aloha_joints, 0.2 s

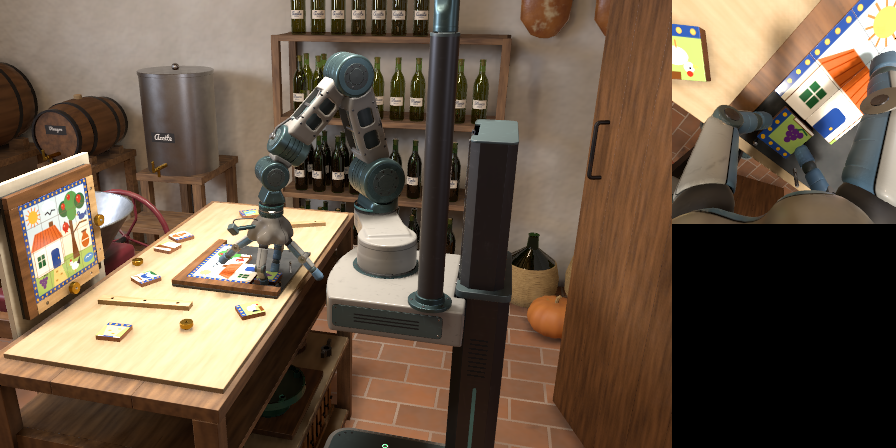R joints 69 -106 9 137 3 31 125, 352 2 858, 6 0 -100, 0 -100 0, 49, tips 0 -34 157, 125 0 137, 0 34 157, -127 0 135. Torso joints 571. Base. Camera -165 1301 1510, 24 -90 -35, -97 -26 0
[1.206, -1.848, 0.157, 2.388, 0.046, 0.545, 2.184, 0.31, 0.000, -0.034, 0.157, 0.125, 0.000, 0.137, 0.000, 0.034, 0.157, -0.127, 0.000, 0.135, 0.571, 0.000, 0.000, 0.000]

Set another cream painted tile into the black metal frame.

[1.202, -1.829, 0.168, 2.374, 0.045, 0.546, 2.170, 0.21, 0.000, -0.020, 0.152, 0.126, 0.000, 0.135, 0.000, 0.010, 0.148, -0.127, 0.000, 0.136, 0.571, 0.000, 0.000, 0.000]
